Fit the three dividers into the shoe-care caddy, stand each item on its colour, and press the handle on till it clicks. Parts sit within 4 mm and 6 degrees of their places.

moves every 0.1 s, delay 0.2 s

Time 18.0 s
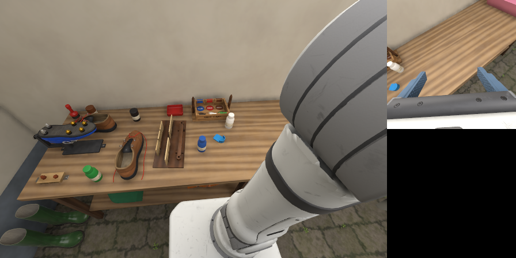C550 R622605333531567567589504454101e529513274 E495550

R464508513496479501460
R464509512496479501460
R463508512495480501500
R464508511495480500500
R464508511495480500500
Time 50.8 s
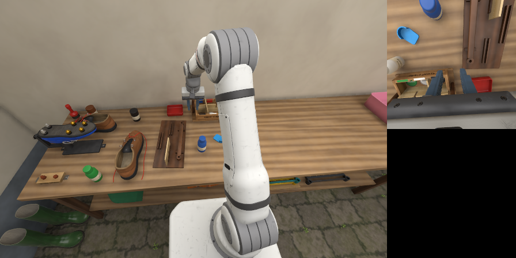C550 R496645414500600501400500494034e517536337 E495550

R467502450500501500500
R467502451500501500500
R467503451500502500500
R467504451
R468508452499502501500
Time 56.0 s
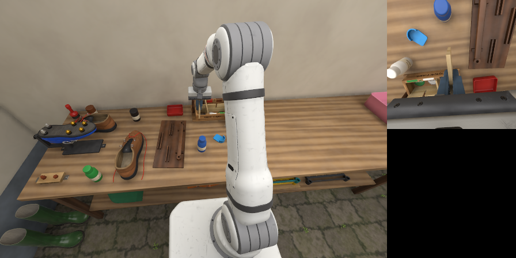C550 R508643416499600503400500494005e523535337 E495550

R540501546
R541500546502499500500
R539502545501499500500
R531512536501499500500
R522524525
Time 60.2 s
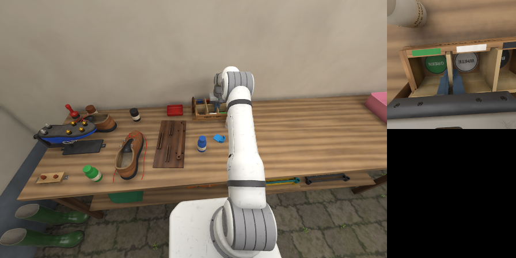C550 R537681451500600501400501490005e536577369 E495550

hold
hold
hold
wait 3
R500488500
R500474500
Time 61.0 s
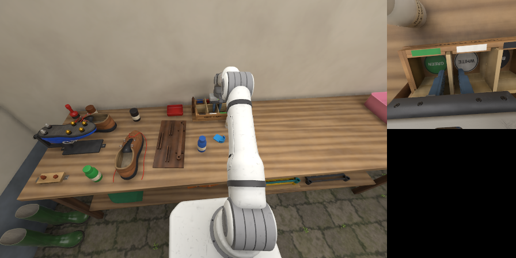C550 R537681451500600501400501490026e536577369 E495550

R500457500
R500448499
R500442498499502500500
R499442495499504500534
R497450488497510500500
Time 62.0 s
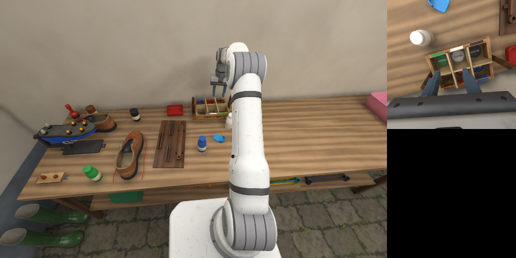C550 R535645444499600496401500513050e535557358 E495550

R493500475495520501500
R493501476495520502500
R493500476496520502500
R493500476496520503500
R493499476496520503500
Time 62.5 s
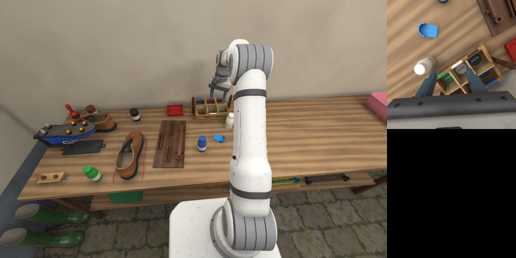C550 R532645431494599489411500546060e535550353 E495550

R493500476496520503500
R493500477496520503500
R492500477496520504500
R492500477497520504500
R493500477497520504500
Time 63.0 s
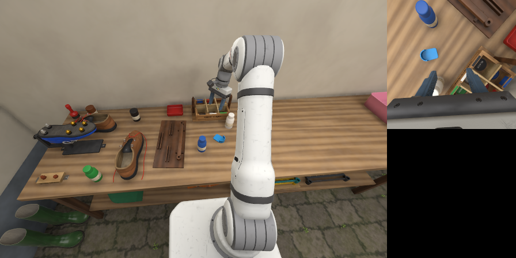C550 R529645420485598486432500573060e536543347 E495550

R493499476497520504500
R493500477497520504500
R492500478498520504500
R492500478499519505500
R493499478499519505500
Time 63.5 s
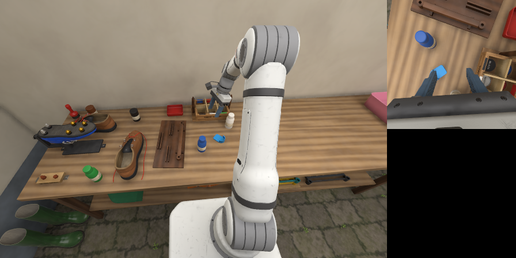C550 R525646408474596489462500592060e537536339 E495550

R493499478499520505500
R493500478499520505500
R493500478499520505500
R493500478500520504500
R493499479500520504500
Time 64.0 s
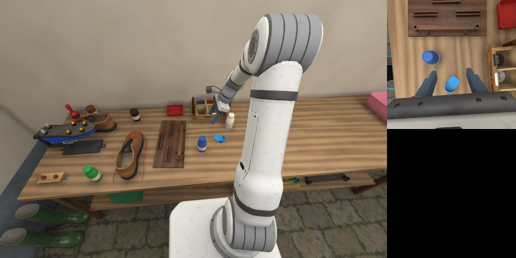C550 R522645398464593497492500600060e538529330 E495550

R493500479501520505500
R494500479501520505500
R494500479501520505500
R494499479501520504500
R494500480502520504500
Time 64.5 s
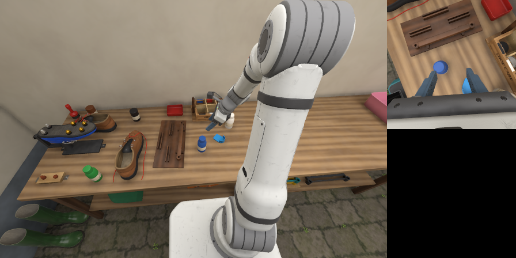C550 R518646387458590513530500595060e538523319 E495550

R494501480502519504500
R495505484502515503500
R497509488502511502500
R498508494501506501500
hold
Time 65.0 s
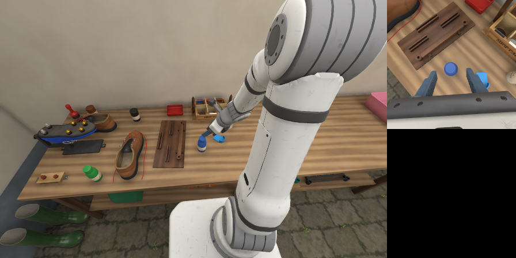C550 R516647378459586529558500582060e537519309 E495550

hold
hold
R497511503500500500489
R493522505
R490532508
R489535509
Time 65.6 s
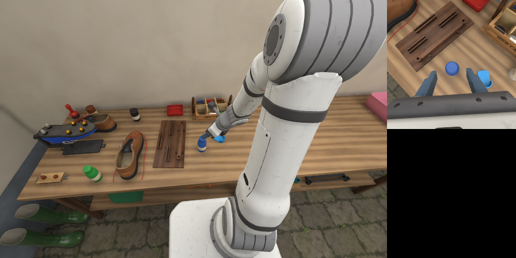C550 R515649377459586531560500580060e536519310 E495550

R491533507
R494528505
R497516502
hold
hold
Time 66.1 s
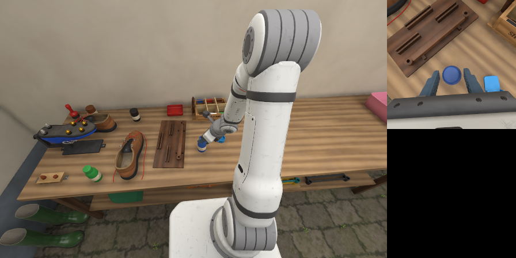C550 R510665380459586531560500580049e535528328 E495550

R500499500500500500482
hold
hold
hold
hold
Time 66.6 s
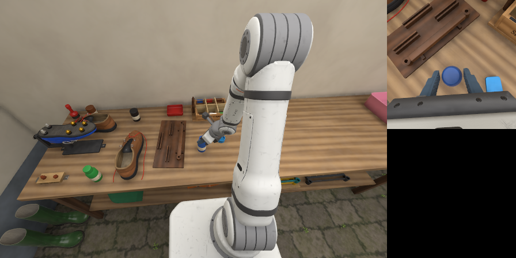C550 R510667380459586531560500580044e534529329 E495550

hold
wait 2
R500488500
R500474500
R500457499
R500448499
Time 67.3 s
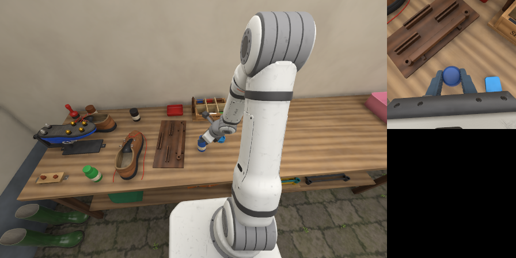C550 R510664380459586531560500580034e534528328 E495550

R500442502
R500441505
R500445516500502500500
R501452528500504500500
R501466543500505500500
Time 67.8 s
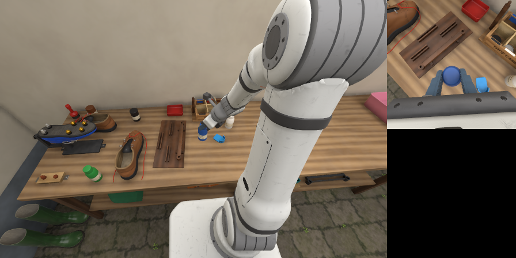C550 R510638382459586532561499580034e534517304 E495550

R501480553500506501500
R500492559500507501500
R500498560500507500500
R500500560500507500500
R500501560501507500500
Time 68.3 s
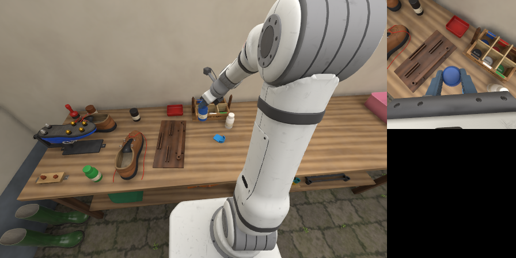C550 R510625405462586535568500573034e534518307 E495550

R500501561501507500500
R500501561501507500500
R501501560501508500500
R501501558501507500500
R500500551501506500500
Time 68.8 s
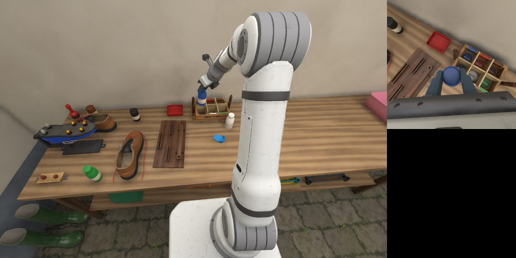C550 R510626435467586539576499565034e533528328 E495550

R500500540500505501500
R500500523
hold
hold
R500499499501500500500
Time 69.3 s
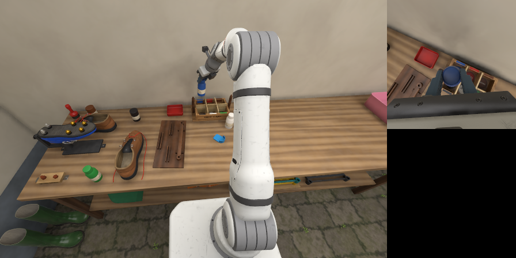C550 R510626455470586542581500558034e532540343 E495550

hold
hold
R500502510
R501507519
R501522522
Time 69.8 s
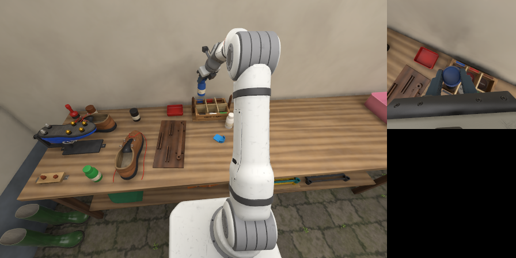C550 R510626455470585543581500558034e532540344 E495550

R500535516
R500544508
R500547504
R501548500
R500547499
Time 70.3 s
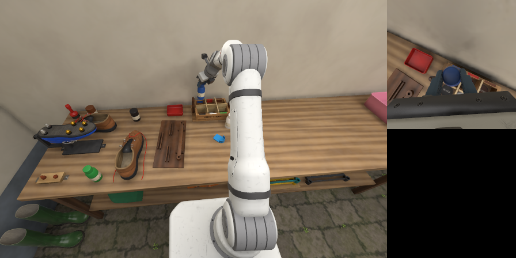C550 R510638463470585542581500558034e531549353 E495550

R500539499
R500530500
R501520500
R501514499
R500507500
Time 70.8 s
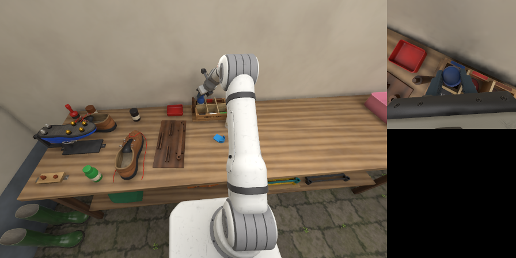C550 R510661463470585542581500558034e531559359 E495550

hold
hold
R500499498
R499499498
R499500498
R499501499
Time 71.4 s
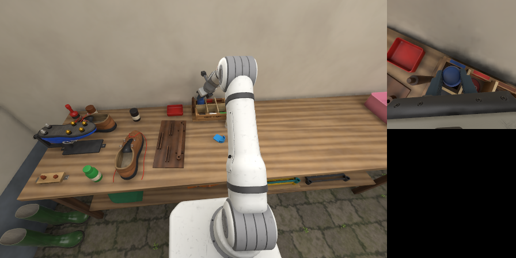C550 R510663463470585543581499558034e531560361 E495550

hold
hold
R500502500500500500510
hold
hold
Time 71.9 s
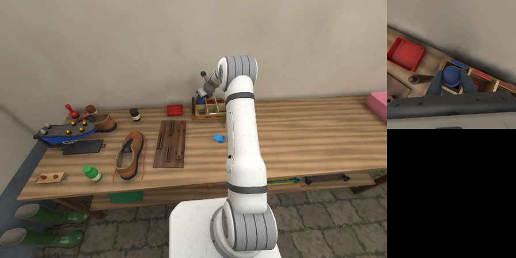C550 R510663462470585543581499558034e531560360 E495550

hold
hold
hold
R500487500
R499473499500500500532
R492458497500499500500
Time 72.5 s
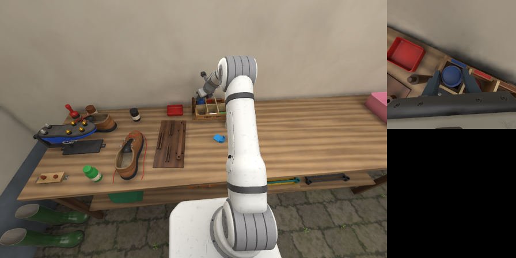C550 R510664462470585543581499558044e531560361 E495550

R482455494500497500500
R466462492501495501500
R452475488501493501500
R443489486501491501500
R440497485502490501500
